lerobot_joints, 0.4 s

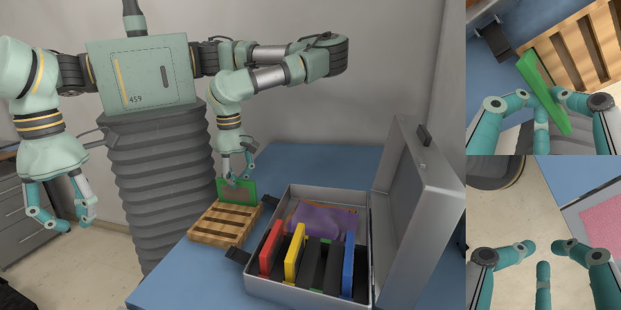R joints 109 32 -115 103 -102 86 -129, 493 -155 976, 0 0 -100, 98 -17 0, 22, tips 0 -19 146, 16 10 147, -17 9 147. L joints 87 44 -103 138 -134 98 25, 328 173 890, 0 0 -100, 76 -65 0, 8, tips 0 17 146, 6 -7 143, -6 -7 143. Torso joints 376. Base. Camera 943 16 1204, -91 23 -35, 29 95 -11
{"right_j1.pos": 108.9, "right_j2.pos": 31.6, "right_j3.pos": -115.2, "right_j4.pos": 102.9, "right_j5.pos": -102.1, "right_j6.pos": 86.0, "right_j7.pos": -129.3, "right_grip.pos": 16, "right_thumb_x.pos": 0.0, "right_thumb_y.pos": -19.3, "right_thumb_z.pos": 146.4, "right_index_x.pos": 16.5, "right_index_y.pos": 9.8, "right_index_z.pos": 146.6, "right_middle_x.pos": -16.5, "right_middle_y.pos": 9.4, "right_middle_z.pos": 146.6, "left_j1.pos": 86.7, "left_j2.pos": 43.6, "left_j3.pos": -103.5, "left_j4.pos": 138.5, "left_j5.pos": -133.6, "left_j6.pos": 98.0, "left_j7.pos": 25.4, "left_grip.pos": 5, "left_thumb_x.pos": 0.0, "left_thumb_y.pos": 17.4, "left_thumb_z.pos": 145.7, "left_index_x.pos": 6.2, "left_index_y.pos": -6.7, "left_index_z.pos": 142.6, "left_middle_x.pos": -5.8, "left_middle_y.pos": -6.7, "left_middle_z.pos": 143.0, "t1.pos": 375.7, "forward.pos": 0.0, "left.pos": 0.0, "turn_left.pos": 0.0}

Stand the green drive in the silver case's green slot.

{"right_j1.pos": 108.6, "right_j2.pos": 31.6, "right_j3.pos": -115.3, "right_j4.pos": 102.8, "right_j5.pos": -102.3, "right_j6.pos": 85.7, "right_j7.pos": -129.2, "right_grip.pos": 16, "right_thumb_x.pos": 0.0, "right_thumb_y.pos": -19.9, "right_thumb_z.pos": 146.5, "right_index_x.pos": 16.9, "right_index_y.pos": 10.0, "right_index_z.pos": 146.9, "right_middle_x.pos": -17.1, "right_middle_y.pos": 10.1, "right_middle_z.pos": 146.7, "left_j1.pos": 93.8, "left_j2.pos": 45.8, "left_j3.pos": -95.8, "left_j4.pos": 136.5, "left_j5.pos": -123.7, "left_j6.pos": 103.0, "left_j7.pos": 33.4, "left_grip.pos": 0, "left_thumb_x.pos": 0.0, "left_thumb_y.pos": -4.5, "left_thumb_z.pos": 133.7, "left_index_x.pos": -4.8, "left_index_y.pos": 9.3, "left_index_z.pos": 131.6, "left_middle_x.pos": 5.2, "left_middle_y.pos": 9.3, "left_middle_z.pos": 132.0, "t1.pos": 378.5, "forward.pos": 0.0, "left.pos": 0.0, "turn_left.pos": 0.0}
